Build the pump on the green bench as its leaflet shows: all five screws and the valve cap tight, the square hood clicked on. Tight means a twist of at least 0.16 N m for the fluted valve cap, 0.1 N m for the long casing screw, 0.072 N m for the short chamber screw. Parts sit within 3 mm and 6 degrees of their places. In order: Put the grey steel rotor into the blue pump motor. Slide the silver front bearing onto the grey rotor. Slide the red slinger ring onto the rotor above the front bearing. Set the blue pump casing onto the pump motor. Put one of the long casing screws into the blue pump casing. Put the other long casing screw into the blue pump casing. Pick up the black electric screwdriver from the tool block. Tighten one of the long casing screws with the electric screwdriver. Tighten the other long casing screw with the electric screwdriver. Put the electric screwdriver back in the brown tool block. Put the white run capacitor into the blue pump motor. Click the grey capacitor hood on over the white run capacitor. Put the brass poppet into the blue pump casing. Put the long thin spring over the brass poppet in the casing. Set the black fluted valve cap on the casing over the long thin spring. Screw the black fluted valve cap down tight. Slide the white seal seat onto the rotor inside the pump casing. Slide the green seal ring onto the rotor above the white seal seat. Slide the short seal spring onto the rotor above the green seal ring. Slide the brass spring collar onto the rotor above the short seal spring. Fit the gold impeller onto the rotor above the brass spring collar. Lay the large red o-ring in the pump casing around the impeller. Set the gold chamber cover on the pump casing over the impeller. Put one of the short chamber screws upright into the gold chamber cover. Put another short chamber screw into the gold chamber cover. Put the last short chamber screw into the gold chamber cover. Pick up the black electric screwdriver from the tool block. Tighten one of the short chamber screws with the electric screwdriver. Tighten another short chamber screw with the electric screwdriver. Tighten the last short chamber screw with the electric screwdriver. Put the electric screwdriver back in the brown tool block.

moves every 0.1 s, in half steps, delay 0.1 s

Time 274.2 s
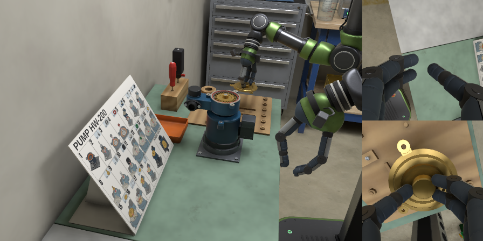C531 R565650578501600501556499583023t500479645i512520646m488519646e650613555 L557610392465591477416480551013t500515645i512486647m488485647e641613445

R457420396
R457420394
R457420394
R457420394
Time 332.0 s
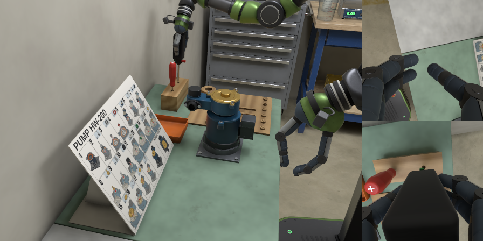C531 R498624608490599503531500595036t500474644i512527646m488527646e586582586 L557610392464591477416480551013t500515645i512486647m488485647e641613445

R538428433500514500500
R555442409500520500500
R565450393500524500500
R570454384498526499500
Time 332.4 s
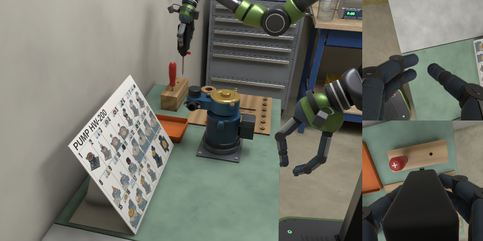C531 R505615596490599505540500592036t500474644i512527646m488527646e593591578 L557610392465591477416480551013t500515645i512486647m488485647e641613445

R570454382498526499500
R570456382498526499500
R568456381500526500500
R568456381499528498500
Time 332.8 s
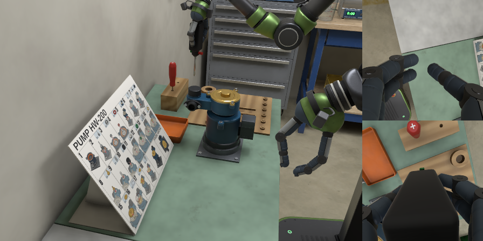C531 R518607573491599506555500584036t500474644i512527646m488527646e602599568 L557610392465591477416480551013t500515645i512486647m488485647e641613445

R568456381499528498500
R570456382498528499500
R570456382500526500500
R570456382500526500500
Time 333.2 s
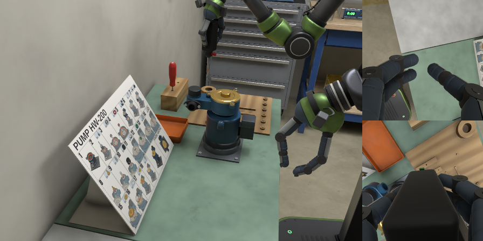C531 R528601556492599507566500575036t500474644i512527646m488527646e608604559 L557610392465591477416480551013t500515645i512486647m488485647e641613445

R570456384500526500500
R570458384498526499500
R569462388498526499500
R565470393498524499500
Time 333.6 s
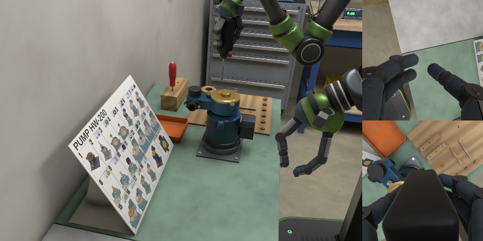C531 R540594536493599508577500564036t500474644i512527646m488527646e611605550 L557610392465591477416480551013t500515645i512486647m488485647e641613445

R553478415500520500500
R539486438500514500500
R521492466
hold
